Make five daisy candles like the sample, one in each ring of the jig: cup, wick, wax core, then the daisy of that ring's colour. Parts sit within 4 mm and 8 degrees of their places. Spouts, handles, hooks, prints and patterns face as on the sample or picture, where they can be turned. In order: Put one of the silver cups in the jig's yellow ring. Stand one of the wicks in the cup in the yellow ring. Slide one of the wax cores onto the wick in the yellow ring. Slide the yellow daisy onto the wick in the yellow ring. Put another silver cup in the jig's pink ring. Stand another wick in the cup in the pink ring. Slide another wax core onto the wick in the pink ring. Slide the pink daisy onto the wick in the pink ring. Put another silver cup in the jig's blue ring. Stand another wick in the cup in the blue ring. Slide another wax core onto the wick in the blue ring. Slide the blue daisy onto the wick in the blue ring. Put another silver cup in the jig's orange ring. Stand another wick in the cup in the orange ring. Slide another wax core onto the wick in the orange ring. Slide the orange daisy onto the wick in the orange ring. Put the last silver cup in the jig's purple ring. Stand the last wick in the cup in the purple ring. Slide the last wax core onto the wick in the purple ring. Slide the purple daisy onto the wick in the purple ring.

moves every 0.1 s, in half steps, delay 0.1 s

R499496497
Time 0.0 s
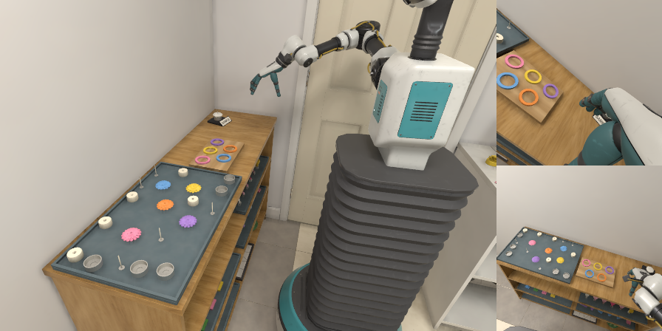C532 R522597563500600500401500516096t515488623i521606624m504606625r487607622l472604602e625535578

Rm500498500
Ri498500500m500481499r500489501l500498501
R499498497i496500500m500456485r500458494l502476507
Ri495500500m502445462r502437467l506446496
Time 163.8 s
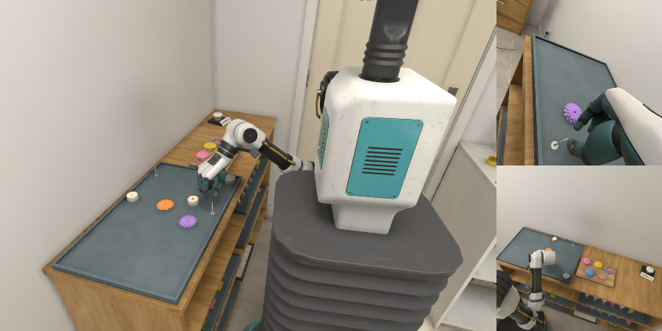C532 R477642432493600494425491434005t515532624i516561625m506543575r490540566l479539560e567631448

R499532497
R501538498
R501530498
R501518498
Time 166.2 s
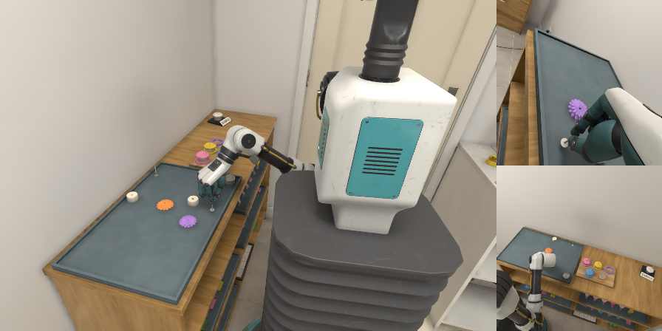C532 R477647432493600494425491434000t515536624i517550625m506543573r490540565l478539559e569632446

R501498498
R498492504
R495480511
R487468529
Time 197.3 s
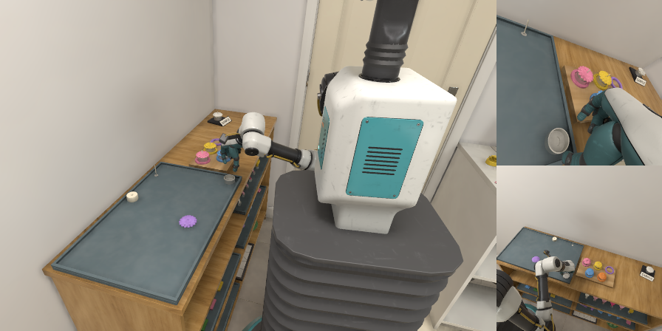C532 R489641480499600501437498578032t515514625i515579625m506543574r490540566l479539559e579624461

R495500497
hold
hold
hold
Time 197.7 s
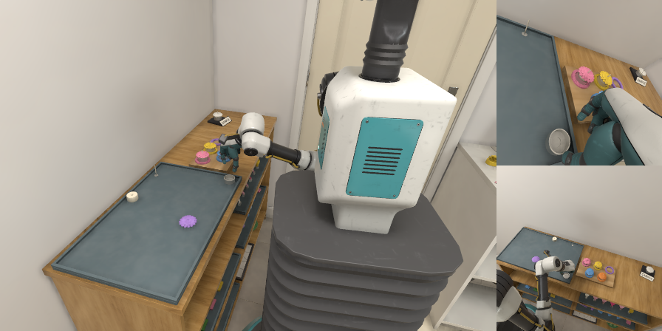C532 R488642480499600501437498578032t515514625i515579625m506543574r490540566l479539559e578625460

R499522497
R499546497
R500558496
R500554496
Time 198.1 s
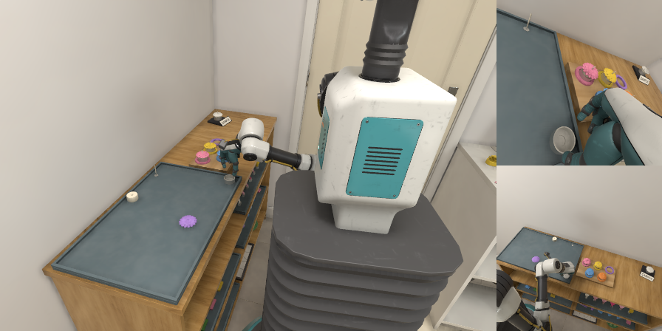C532 R488646480499600501437498578032t515514625i515579625m506543574r490540566l479539559e580626458

R499540497
R498524499502500501500
hold
hold
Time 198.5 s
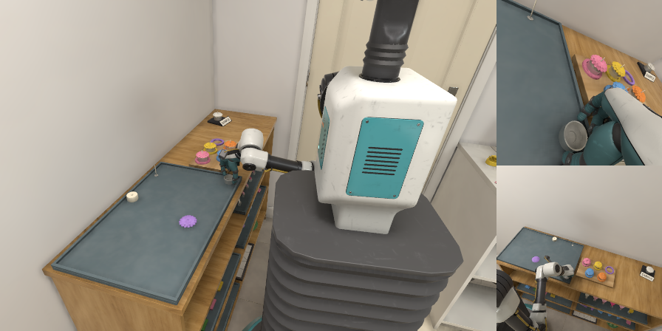C532 R488655480499600502437498578032t515514625i515579625m506543574r490540566l479539559e582628452

hold
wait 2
R500498500
hold
hold
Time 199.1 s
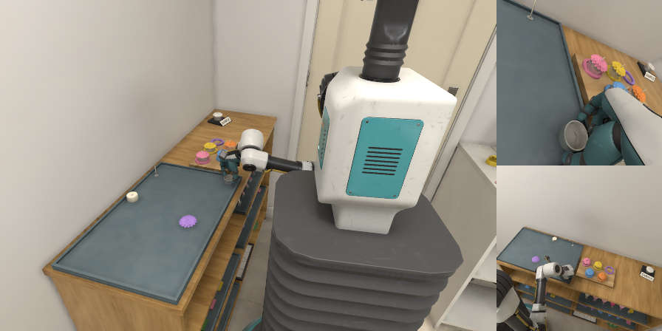C532 R488655480499600502437498578032t515514625i515579625m506543574r490540566l479539559e582628452

hold
Rt500505500i500495500
hold
Rt500505500i500495500
Rt500505500i500495500
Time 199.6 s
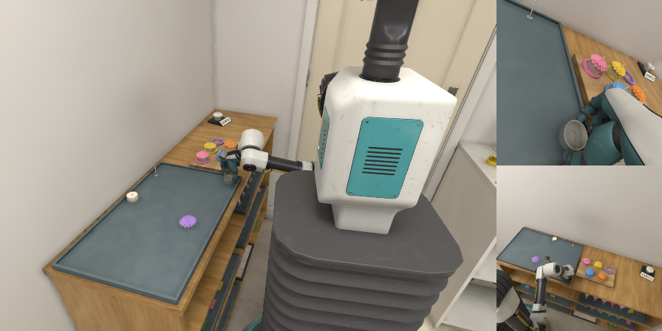C532 R488655480499600502437498578026t515518625i515575625m506543574r490540566l479539559e582627452

Rt500500499i500498500
Rt500502499i500498499m500500499r500500499l500500499
Rm500500498r500500498l500500498
Rt500504500i500497500m500500497r500500497
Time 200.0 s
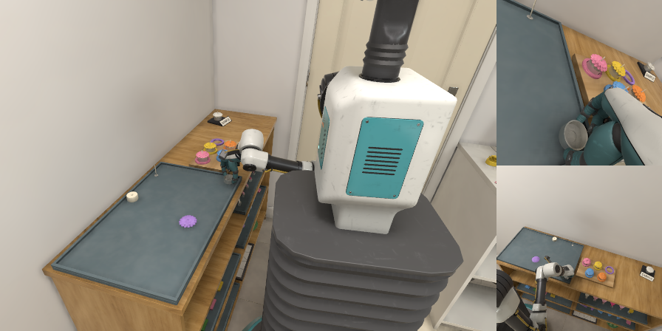C532 R488655480499600502437498578025t515519624i515574625m506543574r490540566l479539559e582627452

Rl500501498
Rm500500498
Rr500501499
R499494497
R498480499
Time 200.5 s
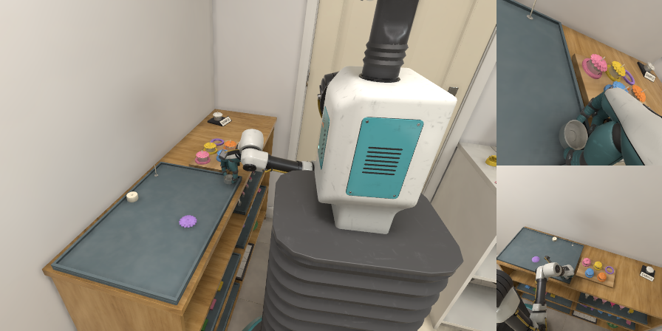C532 R488655480499600502437498578024t515519624i515574626m507544571r490541563l479540557e582627452

R497464505500502500500
R490450533500512500500
R482442563500522500500
R476446588500528500500
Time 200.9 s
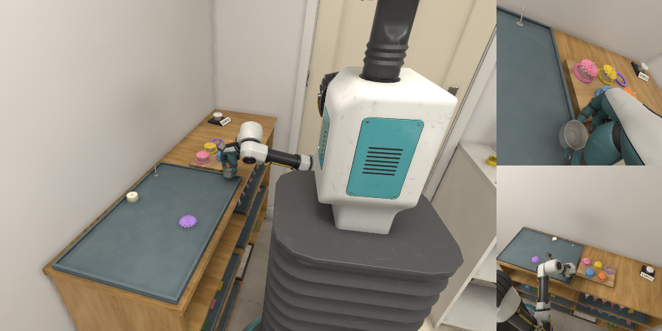C532 R487648484498600502441497581024t515519624i515574626m507544570r491541563l479540557e580625459

R473454603501530498500
R472462609501528498500
R470468608500524500500
R472476609502518501500
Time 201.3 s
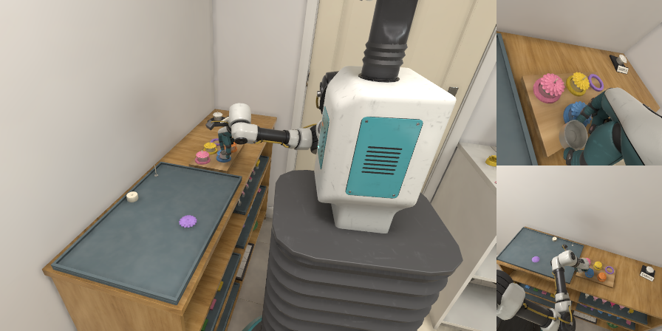C532 R481640506500600502459498591024t515519624i515574626m507544570r491541563l479540557e572612481

R472484609502510501500
R472496614502502501500
R470506613500494500500
R471514611502486501500
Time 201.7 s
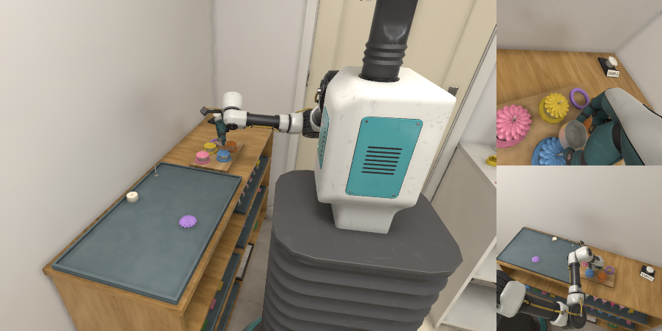C532 R475638529500600502464498593024t515519624i515574626m507544570r491541563l479540557e566601491

R472520609502480501500
R475532604502478501500
R477544589502478501500
R483542561502482501500
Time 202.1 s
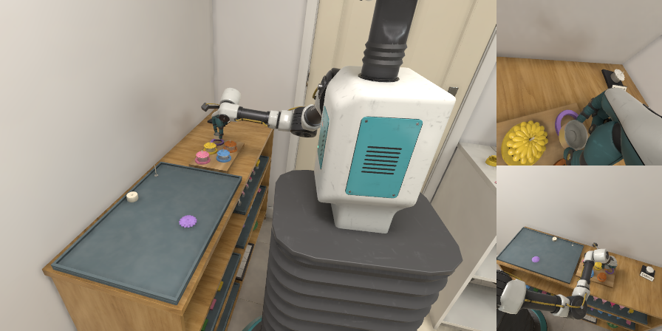C532 R470642549500600501454499589024t515519624i515574626m507544570r491541563l479540557e556600492

R489532535502488501500
R495514513
hold
hold
